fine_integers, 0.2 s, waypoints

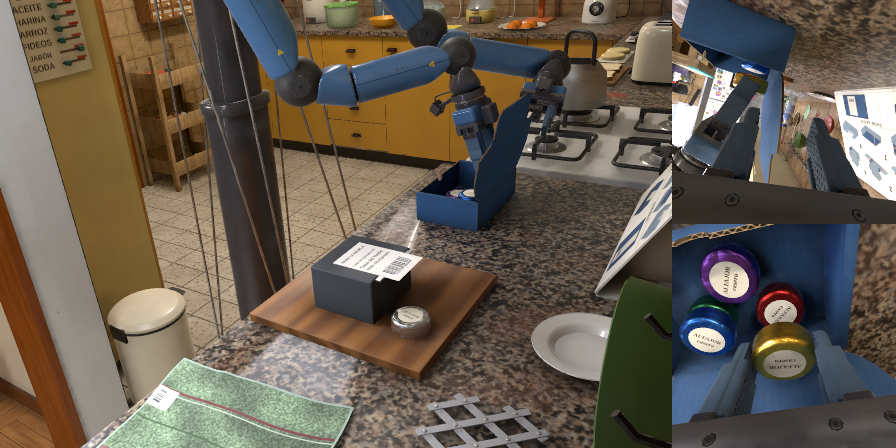R 501 69 92, 31 -1 -95, 3 100 0, 53. L 544 225 127, 6 -92 -39, 99 12 -11, 44. Base. Camera 921 -1085 542, -52 74 -43, 83 55 -8
50074,6882,9229,396,28281,-12,5268,54423,22460,12750,13513,16438,-10255,4429,0,0,0

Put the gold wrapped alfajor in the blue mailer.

50095,6893,5995,390,28277,-11,5130,54436,22462,12742,13513,16440,-10256,4429,-3,6,3
